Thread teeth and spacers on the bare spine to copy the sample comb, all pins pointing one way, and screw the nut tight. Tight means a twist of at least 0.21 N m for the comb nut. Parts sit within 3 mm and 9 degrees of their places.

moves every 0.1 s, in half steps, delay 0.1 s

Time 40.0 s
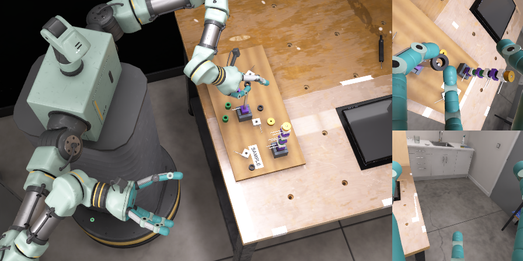C566 R480796336598507479478534409142t500418647i571541647m429541647e376825308 L539873460570571511572431492058t500562647i537487648m504490642e510819521

hold
L500502496508500496500
L499504491513500494500
L499506491513500494500
L500508496
L497512501
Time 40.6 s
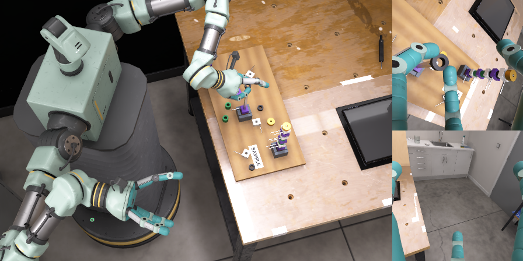C566 R480796336598507479478535409142t500418647i571541647m429541647e376825308 L539874458571569514570430488058t500562647i537487648m504490642e510818517

L499520504503500499500
L499524504
L499526504
L497526501
L497528501
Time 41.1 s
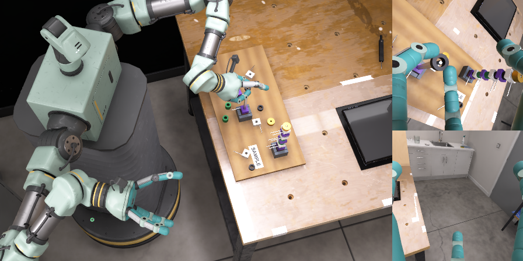C566 R480796336598507479478534409142t500418647i571541647m429541647e375825308 L539878458572568516570429487058t500562647i537487648m504490642e511820516

L497540503e507544498
L497556503
L499578504
L499596504
L497614503
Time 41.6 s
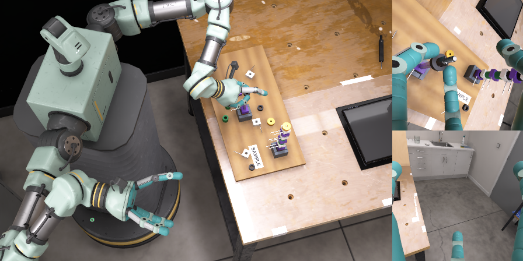C566 R480796336598507479478535409142t500418647i571541647m429541647e375825308 L539889458572568516570429487058t500562647i537487648m504490642e512828515

L497620503
L497608503
L497584503
L497558503
L497536501
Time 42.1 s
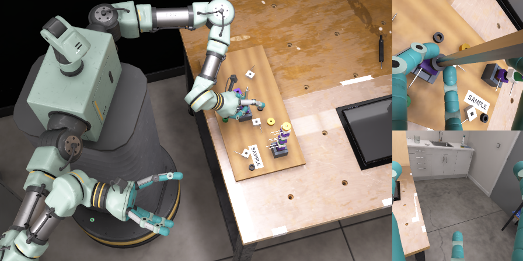C566 R480796336598507479478535409142t500418647i571541647m429541647e375825308 L539909458572568516570429487059t500562647i537487648m504490642e513845513

L497524501
L497516501
L497510501
hold
hold
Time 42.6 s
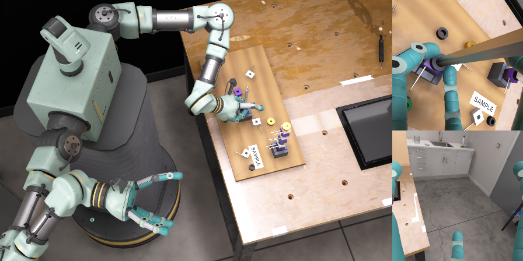C566 R480796336598507479478535409142t500418647i571541647m429541647e375825308 L539914458572568516570429487059t500562647i537487648m504490642e512850513

hold
hold
Li509495500m481506507
Li513492499m477503508
Li514492499m475502508
Li503495499m494502501
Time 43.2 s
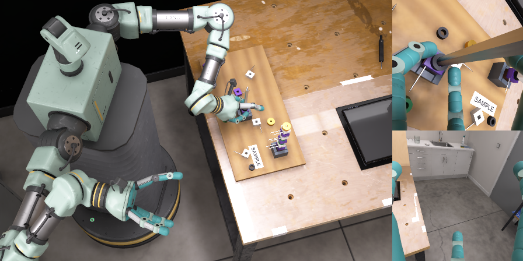C566 R480796336598507479478535409142t500418647i571541647m429541647e375825308 L539914458572568516570429487062t500562647i542484648m492495647e512850513

Li494498500m506502498
Li491499500m511502497
Li493499500
hold
Lm502500499
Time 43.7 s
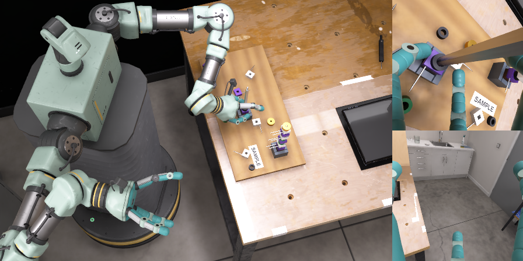C566 R480796336598507479478534409142t500418647i571541647m429541647e375825308 L539914458572568516570429487063t500562647i541479647m491496648e512850513

hold
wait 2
L498490499
L497482497497498501500
L495468492488488508500
L493458489476476519500
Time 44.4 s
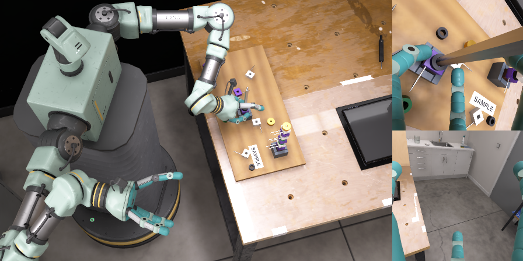C566 R480796336598507479478534409142t500418647i571541647m429541647e375825308 L539914458572568516570429488061t500562647i540478647m493496647e512849513

L503446480462458528500
L519440473452444537500e502462507
L545444472450432543500
L566458478453428546500
L581490496457422546500
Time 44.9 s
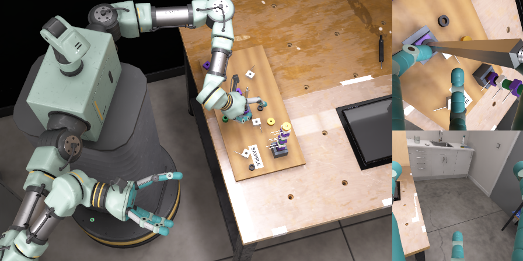C566 R479796336598507479478535409142t500418647i571541647m429541647e375825308 L540905454554583515580444523061t500562647i540478647m493496647e513842514

L579524511462418545500
L562564521466412545500
L540590526471410543500
L519596524480416535500
L505584521488428527500
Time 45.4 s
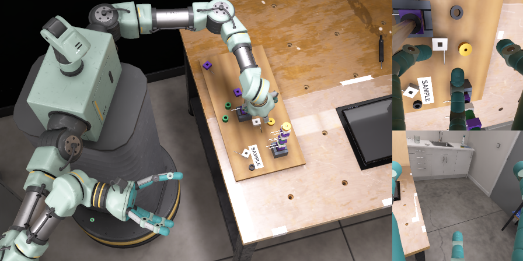C566 R480796336598507479478534409142t500418647i571541647m429541647e375825308 L553911454517598512563480575061t500562647i540478647m493496647e513845511

L497556514494452517500
L495530509496474509500
hold
hold
hold
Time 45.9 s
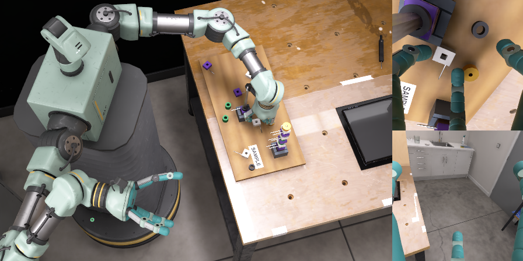C566 R480796336598507479478535409142t500418647i571541647m429541647e376825308 L553923457500600509537491593061t500562647i540478647m493496647e513852508

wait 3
L499496504
hold
hold
L499508502
L497518501500502500500
L497524501
L497524501
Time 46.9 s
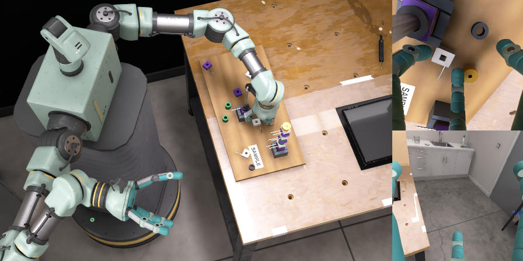C566 R480796336598507479478534409142t500418647i571541647m429541647e376825308 L553924457500600509537491593061t500562647i540478647m493496647e512853508

L497518503
L497514503
hold
hold
hold
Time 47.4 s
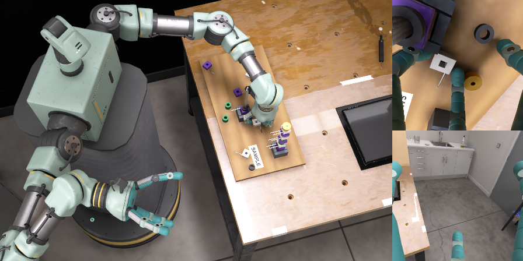C566 R480796336598507479478535409142t500418647i571541647m429541647e376825308 L553928457500600509537491592061t500562647i540478647m493496647e512855508

hold
Li490505500
hold
hold
Li495502499
Li493503498m501500500
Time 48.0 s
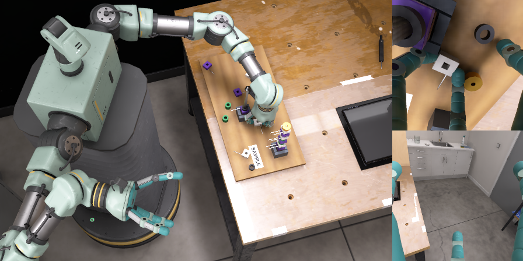C566 R480796336598507479478535409142t500418647i571541647m429541647e376825308 L553928457500600509537491592056t500562647i532482647m492496647e512855508

Li491504498m502499500
Li490504497m504499499
Li490504497m506498498
Lm508498497
Li491502498m510498496
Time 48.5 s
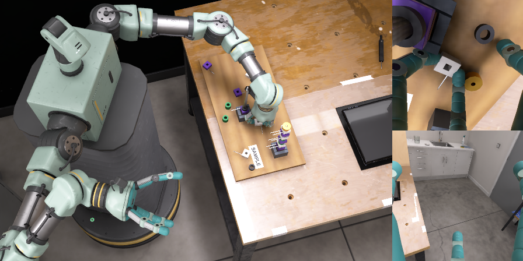C566 R480796336598507479478535409142t500418647i571541647m429541647e376825308 L553928457500600509537491592054t500562647i529484646m491496648e512855508

hold
hold
L497492501
L497482501500502500500
L493464497497514501500
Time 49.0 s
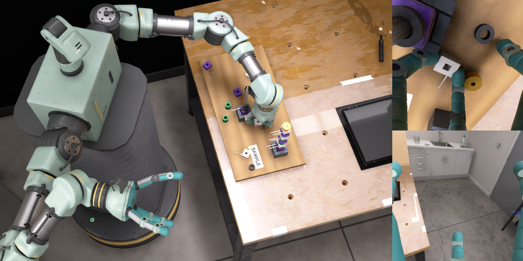C566 R480796336598507479478534409142t500418647i571541647m429541647e376825308 L553928457500600509537491592054t500562647i529483647m492496647e512855508

L487446495497528501500
L476424491495548502500
L468404488494564504500
L460386487494576504500
L456374488494582504500
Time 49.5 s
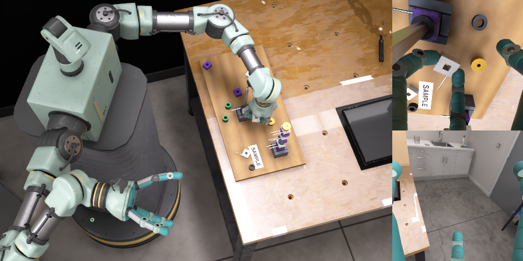C566 R480796336598507479478534409142t500418647i571541647m429541647e376825308 L550915455501600506560494580054t500562647i529483647m492496647e513850511

L452370492495582502500
L451368494496582500500
L451368501494582498500
L453368506496582494500
L463374520495584492500
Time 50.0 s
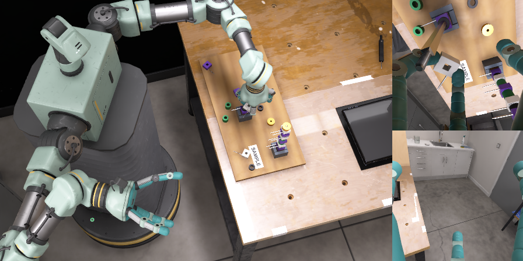C566 R480796336598507479478535409142t500418647i571541647m429541647e376825308 L541890453503600502593496536054t500562647i529483647m492496647e513838516

L475386533495584490500
L492418548496578488500
L505452555498568489500
L511480545499546491500
hold
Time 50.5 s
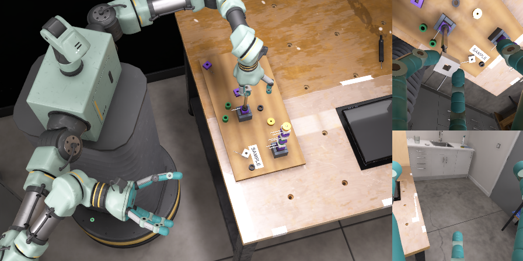C566 R480796336598507479478534409142t500418647i571541647m429541647e376825308 L538873459510599495598489485054t500562647i529483647m492496647e510830526

hold
hold
hold
L497496503
hold
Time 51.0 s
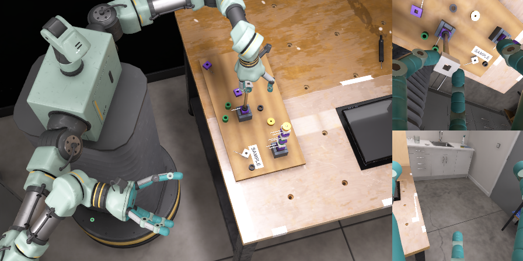C566 R480796336598507479478535409142t500418647i571541647m429541647e376825308 L539873461511599495597488478054t500562647i529483647m492496647e509832529

hold
hold
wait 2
L497502501503502499500
L496508499505504498500
L496514499
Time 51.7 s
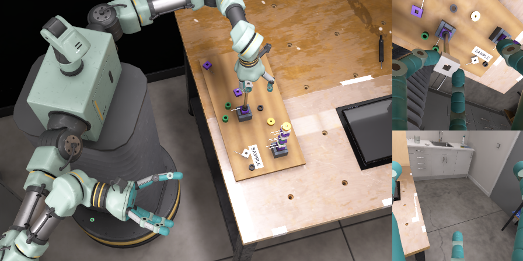C566 R480796336598507479478534409142t500418647i571541647m429541647e376825308 L539873461511599495597488478054t500562647i529483647m492496647e509832529

L497520501
L497524501
L497526503
L497528503
L499528504
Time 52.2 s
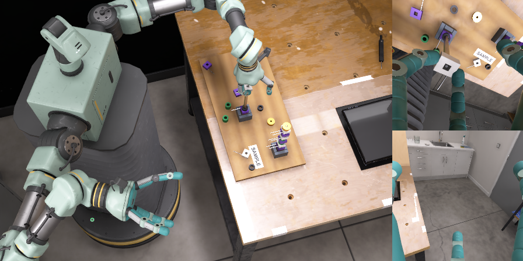C566 R480796336598507479478535409142t500418647i571541647m429541647e376825308 L539878461512599497596488476054t500562647i529483647m492496647e510834528

L499530504
L499532504501500498500
L495532502501500485500e498536506
L493530502503500469500e496536509
L490528503504498456500e495538507
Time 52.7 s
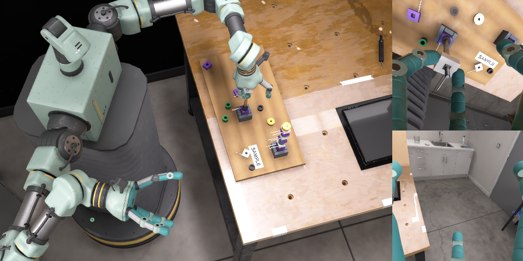C566 R480796336598507479478535409142t500418647i571541647m429541647e376825308 L539884461515599498596485476054t500562647i529483647m492496647e510839528

L490526503504498450500
L489526500504498448500
L489530500503498452500
L491542501503500465500
L496554500
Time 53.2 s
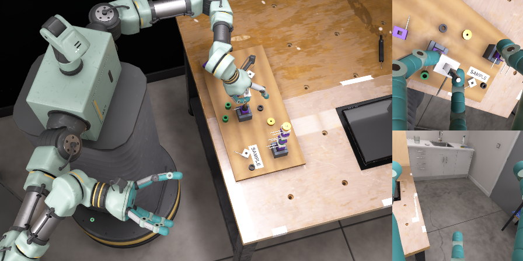C566 R480796336598507479478535409142t500418647i571541647m429541647e376825308 L538890461546589501587456476054t500562647i529482647m492496647e509845530

L497578501
L499592502
L497590503
L497576503
L497552503
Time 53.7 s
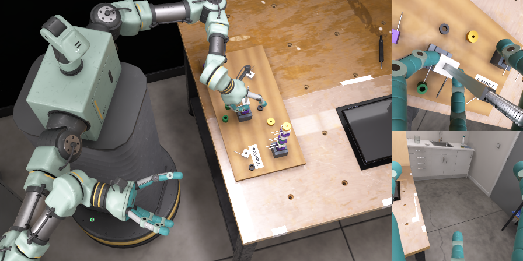C566 R480796336598507479478534409142t500418647i571541647m429541647e376825308 L538905461551586501584451476054t500562647i529482647m492496647e507857530

L497532503
L499516502
hold
hold
hold
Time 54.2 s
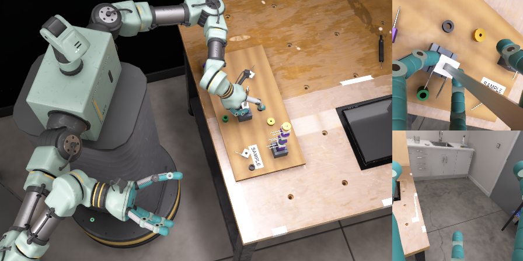C566 R480796336598507479478535409142t500418647i571541647m429541647e376825308 L538911461551586501584451476054t500562647i529482647m492496647e505863530

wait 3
L499498502
hold
hold
Li510494500m502500499
Li513492500m503500499
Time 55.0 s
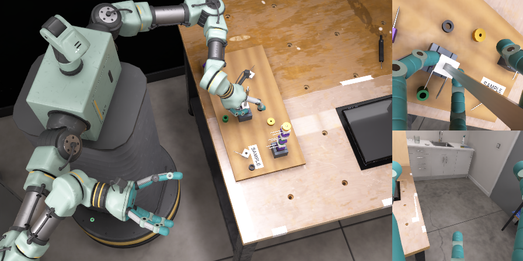C566 R480796336598507479478535409142t500418647i571541647m429541647e376825308 L538911461551586501584451476054t500562647i529482647m492496647e505863530

Li513492500m504500499
Li507496500m504500499
Li498501500m504499499
Li495503500
L499498504i494504500
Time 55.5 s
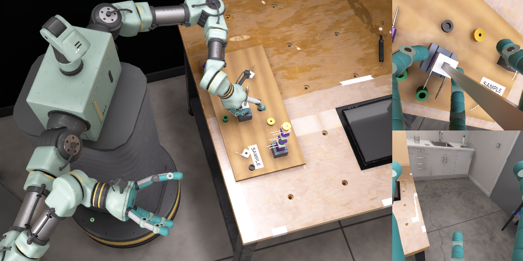C566 R480796336598507479478535409142t500418647i571541647m429541647e376825308 L538911461551586501584451476062t500562647i541474647m494496647e505863530

Lm503499499
Lm502499499
hold
Lm501499499
Lm501500499
Lm501500499
hold
L497496501m501500500
L496490499m502500500
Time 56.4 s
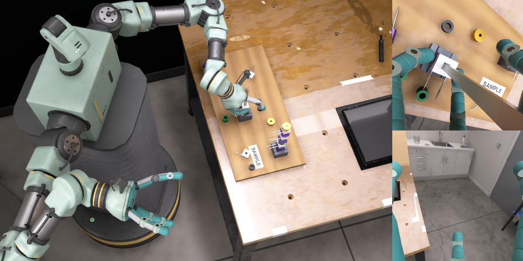C566 R480796336598507479478534409142t500418647i571541647m429541647e376825308 L538911461551586501584451476058t500562647i535478647m493496646e505863530

L493482495501498498500m502500501
L476482491501494492500m503500501
L456486488504488484500m503500500
L430498482505484474500m500500499
L417512477507480464500e530478404
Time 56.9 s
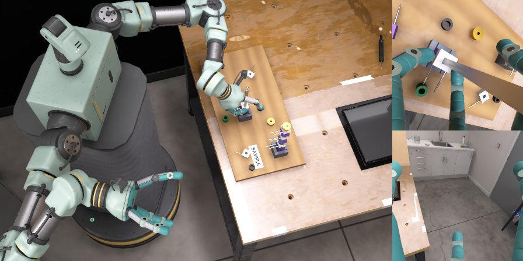C566 R480796336598507479478534409142t500418647i571541647m429541647e376825308 L537909460552585502583450477058t500562647i535478647m494496647e507861528

L420538479509480459500i501500500e531474379
L435560484509482459500e525472364
L454568491510486463500i502500500m499500500e514484371
L469562497508488469500e505494389
L483542500e499500423
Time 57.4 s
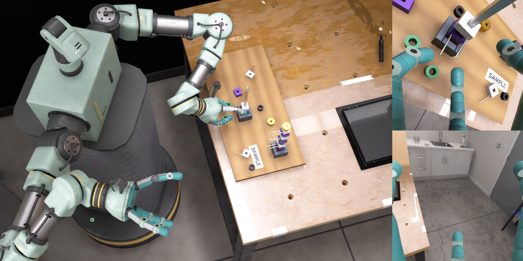C566 R480796336598507479478535409142t500418647i571541647m429541647e375825308 L523916456571568515570431483058t500562647i536478647m494496646e512857507

L490522503
hold
hold
L497498501500500500500
L497498501
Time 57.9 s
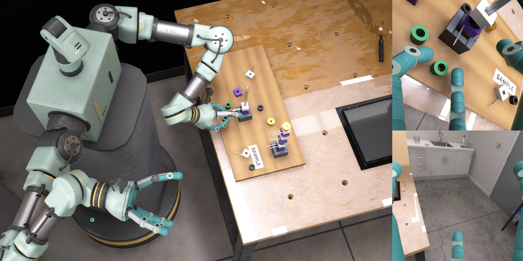C566 R480796336598507479478534409142t500418647i571541647m429541647e375824308 L521922456576562519564425484059t500562647i537478647m493496646e512856497

L497500501
L497508501
L497516503
L497522503
L497524503
